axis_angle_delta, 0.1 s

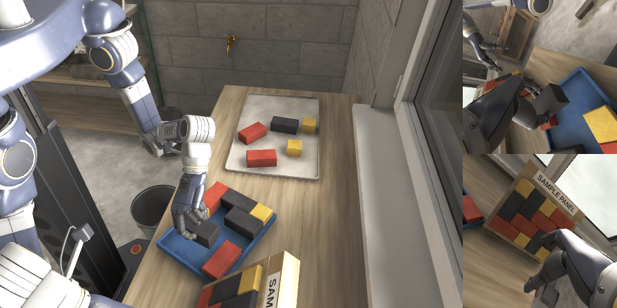R 340 -358 175, 0 0 -100, 100 0 0, 96, tips 15 -12 123, 21 106 124, 4 106 125, -13 107 122, -28 104 102. L 356 -62 112, 32 -10 -94, 33 95 0, 43, tips 15 -19 124, 23 -76 125, 6 -76 125, -10 -43 56, -22 -42 51. Base. Camera 572 -522 775, -19 73 -66, 98 21 -4

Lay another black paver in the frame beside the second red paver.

right position: 0.0 0.0 0.0; rotation: -0.34 -0.94 0.06 0.1
left position: -0.8 -2.4 -0.8; rotation: -0.10 0.03 -0.99 4.5; gripper: 2.8; thumb: 0.3 -4.2 -1.6; index: -0.2 2.3 -0.6; middle: -0.1 2.2 -0.8; ring: 0.0 0.0 0.0; little: 0.0 0.0 0.0
base: 0.0 0.0 0.0
